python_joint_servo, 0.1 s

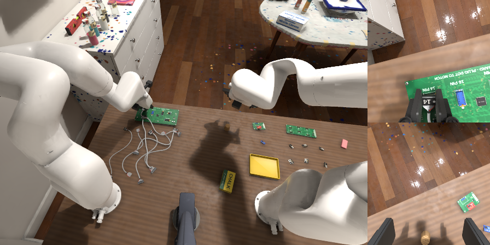R joints 59 -15 -36 147 -57 39 95, 470 -223 160, 44 -24 -87, -49 -87 0, 89. L joints 23 10 -14 147 -22 8 12, 502 244 51, 30 4 -95, -32 -94 -14, 19. Camera -89 4 796, 56 3 -83, 6 -100 0
right.servo_j([1.022, -0.261, -0.630, 2.570, -0.989, 0.677, 1.655])
right.gripper.move(0.089)
left.servo_j([0.408, 0.166, -0.236, 2.558, -0.393, 0.135, 0.213])
left.gripper.move(0.019)

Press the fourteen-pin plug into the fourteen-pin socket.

left.servo_j([0.404, 0.165, -0.232, 2.559, -0.387, 0.134, 0.206])
left.gripper.move(0.000)
